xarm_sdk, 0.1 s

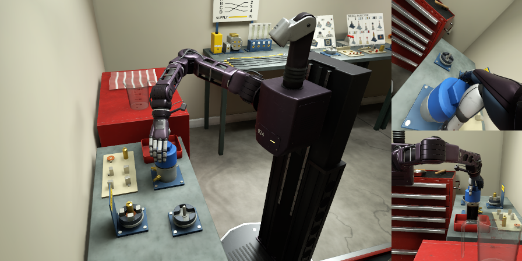R 435 -165 128, 0 0 -100, 47 88 0, 81, tips 12 -16 100, 18 95 101, 3 96 102, -11 96 99, -24 93 82. Base. Camera 689 590 703, -38 -76 -53, -90 45 0
arm.set_servo_cartesian([435.1, -165.5, 128.0, -179.8, -0.1, 151.8])
arm.set_gripper_position(850)
arm.move_thumb(12.4, -16.1, 100.0)
arm.move_index(18.0, 94.9, 100.6)
arm.move_middle(3.1, 96.1, 101.5)
arm.move_ring(-10.9, 96.0, 98.7)
arm.move_little(-24.0, 92.9, 81.5)
base.move(0.0, 0.0, 0.0)

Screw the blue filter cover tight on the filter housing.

arm.set_servo_cartesian([434.8, -164.2, 128.6, -179.7, -0.1, 179.1])
arm.move_thumb(12.5, -16.7, 100.0)
arm.move_index(18.2, 95.3, 100.5)
arm.move_middle(3.2, 96.3, 101.3)
arm.move_ring(-10.9, 96.2, 98.6)
arm.move_little(-23.6, 92.1, 82.3)
